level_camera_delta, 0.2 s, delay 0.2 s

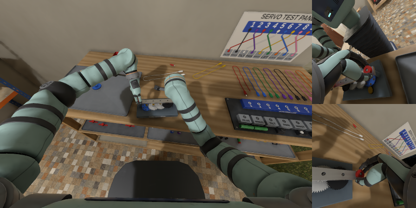R 108 449 347, -2 100 -1, 56 2 83, 22, tips 12 21 105, 21 55 106, 6 55 106. L -100 450 337, 1 100 0, -41 0 91, 22, tips 13 -21 105, 20 -56 105, 6 -56 106. Base. Head 1 48. Camera 552, 0 83 57, 100 0 0

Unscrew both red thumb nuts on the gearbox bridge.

R500503499500502499483t502516495i498490497m499491496 L501501500500502501483t501484495i499507498m500507497 B500500500
